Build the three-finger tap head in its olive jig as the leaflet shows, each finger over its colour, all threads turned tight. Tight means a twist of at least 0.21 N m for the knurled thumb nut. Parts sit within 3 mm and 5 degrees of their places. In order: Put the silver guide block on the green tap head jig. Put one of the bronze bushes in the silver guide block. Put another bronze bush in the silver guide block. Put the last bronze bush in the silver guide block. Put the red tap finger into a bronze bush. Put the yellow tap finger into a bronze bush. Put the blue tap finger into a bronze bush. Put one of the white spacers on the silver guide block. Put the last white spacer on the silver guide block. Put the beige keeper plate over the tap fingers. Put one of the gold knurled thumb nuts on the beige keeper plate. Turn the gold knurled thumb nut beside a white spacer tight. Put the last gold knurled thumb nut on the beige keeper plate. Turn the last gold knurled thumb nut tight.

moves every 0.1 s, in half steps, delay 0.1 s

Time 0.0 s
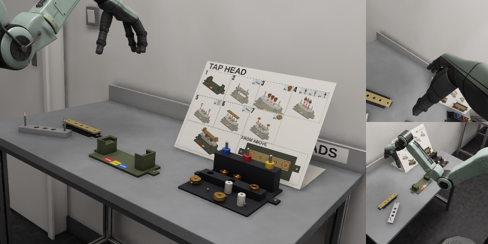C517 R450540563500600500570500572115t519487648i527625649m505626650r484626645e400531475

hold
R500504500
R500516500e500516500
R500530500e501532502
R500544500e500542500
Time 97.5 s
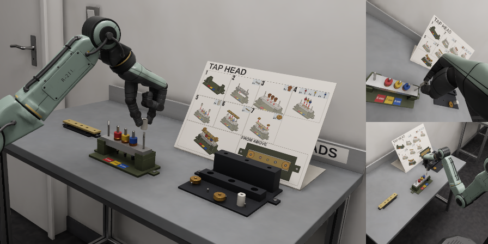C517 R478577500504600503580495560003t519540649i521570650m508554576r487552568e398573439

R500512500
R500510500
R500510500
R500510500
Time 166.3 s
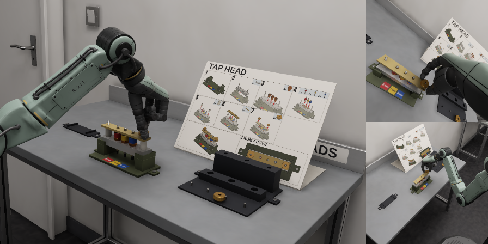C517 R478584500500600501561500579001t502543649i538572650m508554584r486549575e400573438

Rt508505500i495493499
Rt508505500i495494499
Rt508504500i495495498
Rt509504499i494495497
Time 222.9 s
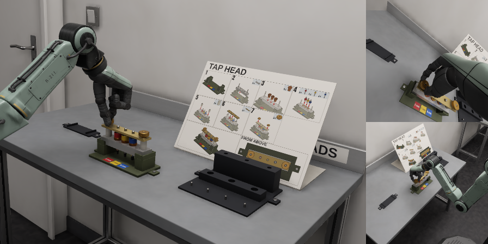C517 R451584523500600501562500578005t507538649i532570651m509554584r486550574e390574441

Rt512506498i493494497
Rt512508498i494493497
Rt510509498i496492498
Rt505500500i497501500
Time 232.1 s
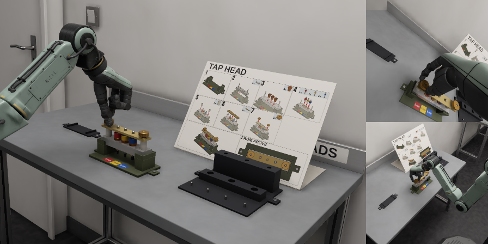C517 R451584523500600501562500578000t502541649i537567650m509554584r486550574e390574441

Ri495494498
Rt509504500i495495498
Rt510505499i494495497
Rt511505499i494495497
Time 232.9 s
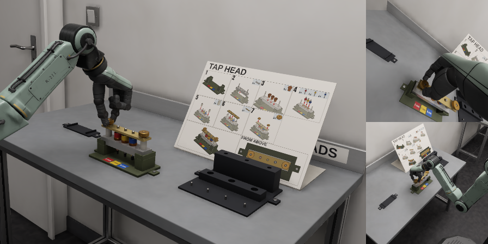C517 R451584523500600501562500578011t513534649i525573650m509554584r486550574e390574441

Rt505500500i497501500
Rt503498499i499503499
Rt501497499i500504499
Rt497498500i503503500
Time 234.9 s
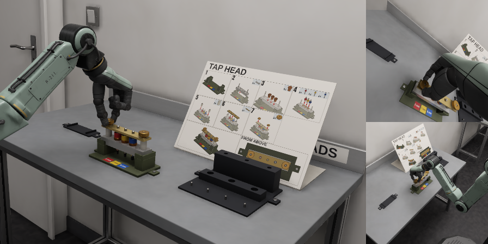C517 R451584523500600501562500578011t513534649i525573650m509554584r486550574e390574441

Rt503499500i498502500
Rt502496500i499504500
Rt500497500i502504500
Rt494499500i507501500
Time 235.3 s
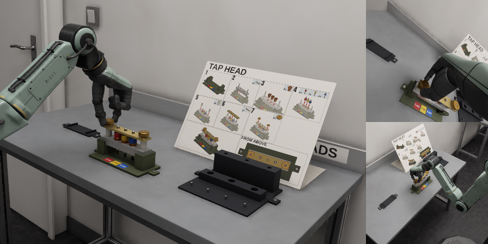C517 R451584523500600501562500578015t518531649i521576650m509554584r486550574e390574441

Rt487504500i513497500
Rt484508500i514492500
Rt489510500i510491500
Rt498509499i503492499
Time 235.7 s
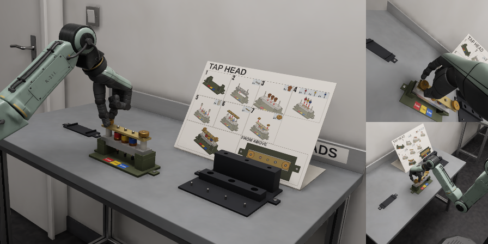C517 R451584523500600501562500578012t505533649i534574650m509554584r486550574e390574441

Rt505509499i496491498
Rt508509499i494491498
Rt509505500i495494498
hold
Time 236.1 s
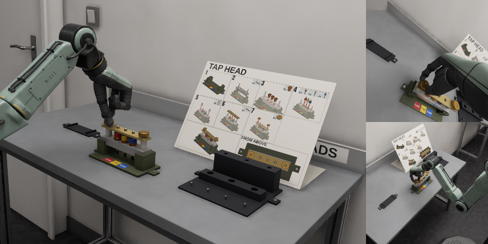C517 R451584523500600501562500578000t502542649i536567650m509554584r486550574e390574441

Rt509504500i495495498
Rt510504499i494495498
Rt511505498i493495497
Rt512506498i493495497
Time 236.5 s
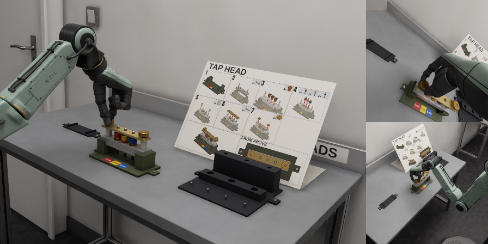C517 R451584523500600501562500578006t507537649i532570651m509554584r486550574e390574441

Rt512507498i494494497
Rt511508498i494493497
Rt509509498
Rt504500500i497501500
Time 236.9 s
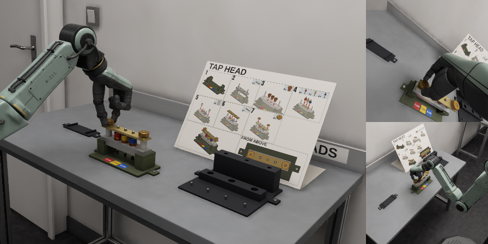C517 R451584523500600501562500578012t516533649i522574650m509554584r486550574e390574441

Rt502497499i499504500
Rt501497499i500504500
Rt497498500i505502500
Rt490502500i511499500
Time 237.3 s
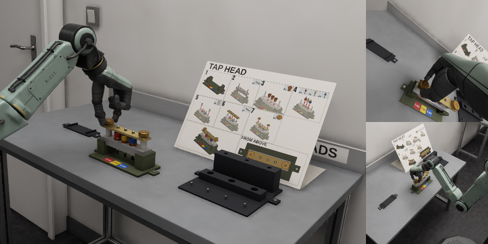C517 R451584523500600501562500578017t518530648i521578650m509554584r486550574e390574441

Rt485507500i515494500
Rt486509500i513492500
Rt493509500i505492499
Rt502509500i498491499
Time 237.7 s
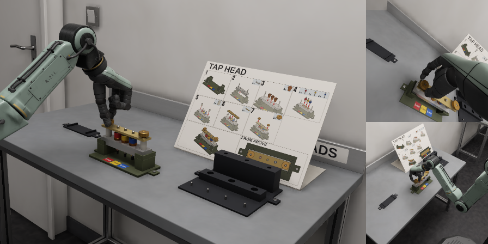C517 R451584523500600501562500578007t501537649i538571650m509554584r486550574e390574441

Rt507510499i494490498
Rt509506500
Ri496494498
Rt509504500i495495498
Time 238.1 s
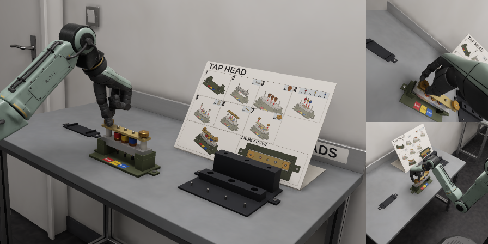C517 R451584523500600501562500578000t503541649i536567650m509554584r486550574e390574441

Rt510504499i494495497
Rt511504499i493495497
Rt511505498i493495497
Rt512506498i494494497
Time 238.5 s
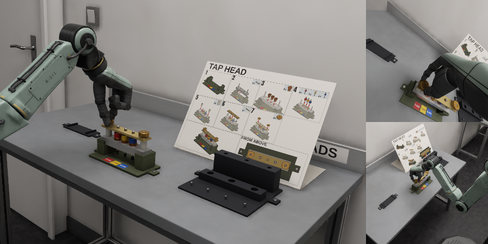C517 R451584523500600501562500578007t508536649i530571651m509554584r486550574e390574441

Rt511508498i494493497
Rt510509498i495492498
Rt505500500i496500500
Rt503498500i498502500
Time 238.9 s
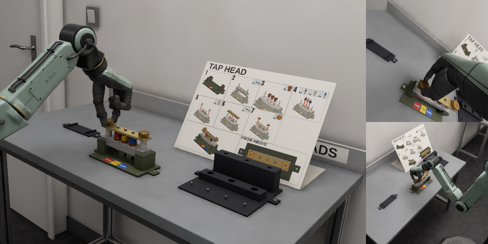C517 R451584523500600501562500578012t516533649i522574651m509554584r486550574e390574441

Rt502497499i500504499
Rt499498499i503503499
Rt492500500i508501500
Rt486505500i513496500
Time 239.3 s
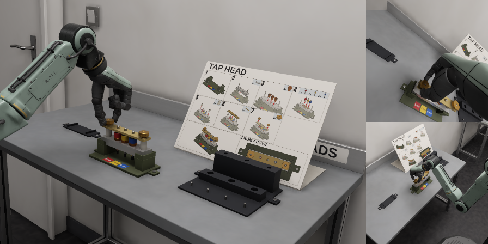C517 R451584523500600501562500578017t517530648i523578650m509554584r486550574e390574441

Rt485509500i514492500
Rt491509500i509491500
Rt499509500i502492499
Rt506509499i496491498
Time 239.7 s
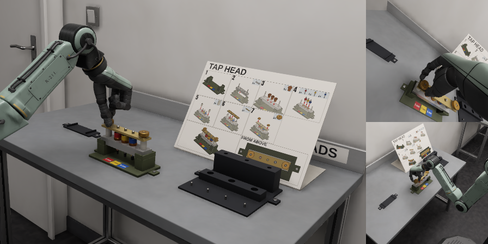C517 R451584523500600501562500578004t501538649i538569650m509554584r486550574e390574441

Rt508509499i494491498
Rt509505500i495494499
R500500500i495495498
Rt510504500i495495498
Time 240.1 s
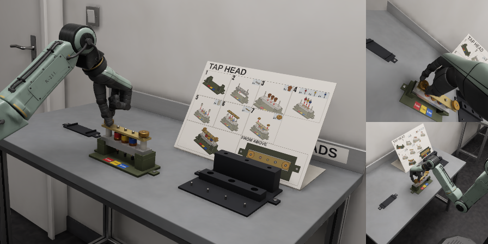C517 R451584523500600501562500578001t504540649i535567651m509554584r486550574e390574441

Rt510505499i494495497
Rt511505498i493495497
Rt512506498i493495497
Rt512507498i494494497
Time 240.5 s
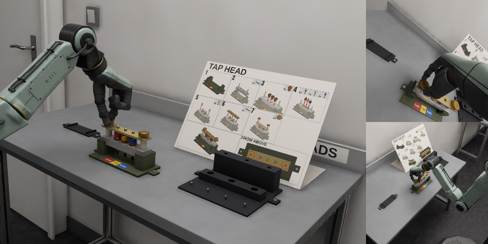C517 R451584523500600501562500578008t509536649i529572651m509554584r486550574e390574441

Rt511508498i495493497
hold
Rt503499500i497501500
Rt502497499i499504500
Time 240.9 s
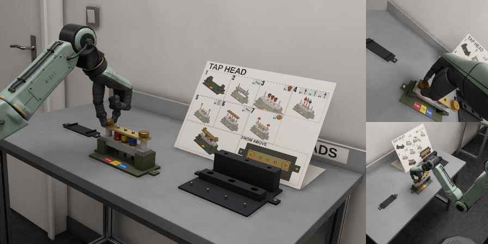C517 R451584523500600501562500578012t517533649i522574650m509554584r486550574e390574441

Rt500497499i500504500
Rt495499500i505502500
Rt488503500i511498500
Rt485507500i515493500
